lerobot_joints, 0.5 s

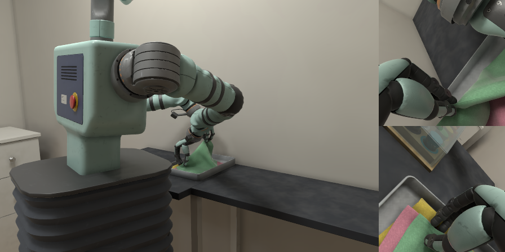R joints 80 5 -89 62 117 -45 -31, 398 184 35, 0 0 -100, -20 98 0, 12, tips 13 27 105, 18 51 106, 3 52 105. L joints 41 49 -33 96 93 -72 -19, 524 188 110, 20 5 -98, -32 95 -2, 0, tips 11 -34 105, 19 -40 105, 4 -42 105. Torso joints 284. Base. Camera -342 -931 429, 56 81 -18, 82 -57 -2
{"right_j1.pos": 79.9, "right_j2.pos": 4.6, "right_j3.pos": -89.3, "right_j4.pos": 61.7, "right_j5.pos": 116.9, "right_j6.pos": -44.9, "right_j7.pos": -30.5, "right_grip.pos": 15, "right_thumb_x.pos": 12.7, "right_thumb_y.pos": 26.6, "right_thumb_z.pos": 104.6, "right_index_x.pos": 17.8, "right_index_y.pos": 50.8, "right_index_z.pos": 105.7, "right_middle_x.pos": 3.3, "right_middle_y.pos": 52.0, "right_middle_z.pos": 105.2, "left_j1.pos": 40.6, "left_j2.pos": 48.7, "left_j3.pos": -33.3, "left_j4.pos": 96.2, "left_j5.pos": 92.5, "left_j6.pos": -72.1, "left_j7.pos": -19.0, "left_grip.pos": 0, "left_thumb_x.pos": 11.0, "left_thumb_y.pos": -33.6, "left_thumb_z.pos": 105.5, "left_index_x.pos": 18.8, "left_index_y.pos": -40.4, "left_index_z.pos": 105.0, "left_middle_x.pos": 4.1, "left_middle_y.pos": -41.9, "left_middle_z.pos": 105.4, "t1.pos": 283.6, "forward.pos": 0.0, "left.pos": 0.0, "turn_left.pos": 0.0}

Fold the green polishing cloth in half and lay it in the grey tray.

{"right_j1.pos": 79.9, "right_j2.pos": 4.7, "right_j3.pos": -89.5, "right_j4.pos": 62.0, "right_j5.pos": 116.7, "right_j6.pos": -44.7, "right_j7.pos": -30.3, "right_grip.pos": 0, "right_thumb_x.pos": 12.8, "right_thumb_y.pos": 35.6, "right_thumb_z.pos": 104.6, "right_index_x.pos": 17.9, "right_index_y.pos": 38.8, "right_index_z.pos": 104.0, "right_middle_x.pos": 3.3, "right_middle_y.pos": 42.6, "right_middle_z.pos": 105.4, "left_j1.pos": 40.6, "left_j2.pos": 48.7, "left_j3.pos": -33.3, "left_j4.pos": 96.2, "left_j5.pos": 92.5, "left_j6.pos": -72.1, "left_j7.pos": -19.0, "left_grip.pos": 0, "left_thumb_x.pos": 14.0, "left_thumb_y.pos": -55.2, "left_thumb_z.pos": 96.8, "left_index_x.pos": 16.0, "left_index_y.pos": -28.3, "left_index_z.pos": 99.4, "left_middle_x.pos": 3.8, "left_middle_y.pos": -36.0, "left_middle_z.pos": 102.1, "t1.pos": 283.6, "forward.pos": 0.0, "left.pos": 0.0, "turn_left.pos": 0.0}
